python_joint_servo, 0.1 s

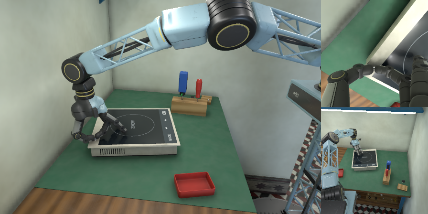R joints -20 73 -40 55 38 68 126, 929 37 79, -8 -6 -100, -76 -65 10, 1, tips 0 -15 158, 30 110 169, 0 10 160, -30 109 169. Torso joints 562. Base. Camera 685 741 557, 0 -90 -43, -100 -2 4
arm.servo_j([-0.347, 1.266, -0.698, 0.953, 0.659, 1.195, 2.199])
arm.gripper.move(0.001)
arm.move_thumb(0.000, -0.015, 0.158)
arm.move_index(0.030, 0.110, 0.169)
arm.move_middle(0.000, 0.010, 0.160)
arm.move_ring(-0.030, 0.109, 0.169)
torso.move(0.562)
base.move(0.000, 0.000, 0.000)

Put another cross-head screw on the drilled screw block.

arm.servo_j([-0.348, 1.262, -0.699, 0.953, 0.658, 1.198, 2.200])
arm.gripper.move(0.000)
arm.move_thumb(0.000, -0.008, 0.154)
arm.move_index(0.030, 0.108, 0.170)
arm.move_middle(0.000, 0.000, 0.154)
arm.move_ring(-0.030, 0.101, 0.174)
